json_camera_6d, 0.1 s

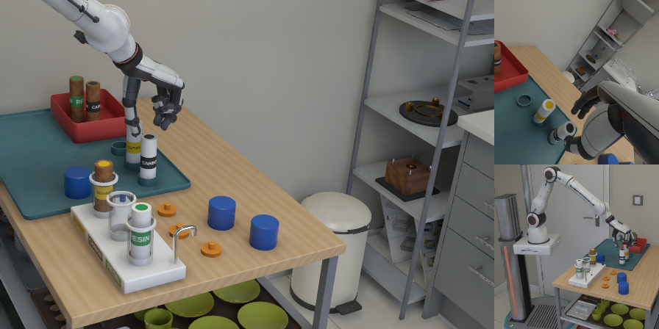R -225 -93 1801, -8 88 46, 69 -28 66, 52, tips 21 30 176, 33 103 178, 9 103 178, -14 57 94, -30 55 84. Base. Camera 915, 8 -89 -46
{"arm": {"position": [-0.225, -0.093, 1.801], "rotation": [-0.716, -0.375, 0.588, 0.693, -0.282, 0.664], "gripper": 0.052, "thumb": [0.021, 0.030, 0.176], "index": [0.033, 0.103, 0.178], "middle": [0.009, 0.103, 0.178], "ring": [-0.014, 0.057, 0.094], "little": [-0.030, 0.055, 0.084]}, "base": [0.000, 0.000, 0.000]}

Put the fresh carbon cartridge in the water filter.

{"arm": {"position": [-0.224, -0.093, 1.801], "rotation": [-0.716, -0.375, 0.588, 0.693, -0.282, 0.664], "gripper": 0.051, "thumb": [0.021, 0.030, 0.176], "index": [0.033, 0.103, 0.178], "middle": [0.009, 0.103, 0.178], "ring": [-0.014, 0.057, 0.093], "little": [-0.030, 0.056, 0.084]}, "base": [0.000, 0.000, 0.000]}
